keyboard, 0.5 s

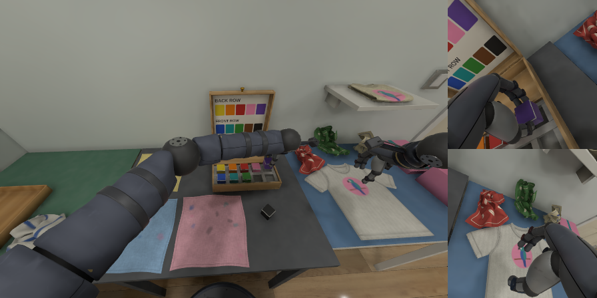R 468 398 325, 0 100 0, 37 0 93, 51, tips 14 14 124, 24 80 125, 6 81 125, -9 40 66, -22 39 59. L 199 478 458, 0 100 0, 6 0 -100, 31, tips 14 -23 124, 24 -69 126, 6 -70 125, -10 -42 56, -22 -42 51. Base. Head 5 42. Camera 1370, 0 67 74, 100 0 0

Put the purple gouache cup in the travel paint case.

L> d1 f18 w1 q1 x15
